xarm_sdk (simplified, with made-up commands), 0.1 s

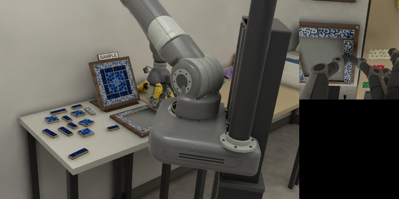R 232 -527 858, 0 0 -100, -64 -77 1, 2, tips 0 -14 176, 30 106 170, 0 11 178, -30 107 170. Base. Camera 53 917 1482, 14 -91 -39, -98 -17 6
arm.set_servo_cartesian([231.9, -527.0, 858.2, 179.7, 0.0, -39.7])
arm.set_gripper_position(11)
arm.move_thumb(0.0, -14.1, 175.8)
arm.move_index(30.3, 106.5, 169.7)
arm.move_middle(0.0, 11.2, 178.1)
arm.move_ring(-30.3, 106.7, 169.6)
base.move(0.0, 0.0, 0.0)

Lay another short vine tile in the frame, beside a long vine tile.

arm.set_servo_cartesian([232.9, -527.1, 850.0, 179.5, 0.0, -39.7])
arm.set_gripper_position(0)
arm.move_thumb(0.0, -10.3, 174.2)
arm.move_index(30.3, 106.5, 169.6)
arm.move_middle(0.0, 5.8, 175.8)
arm.move_ring(-30.3, 106.6, 169.7)
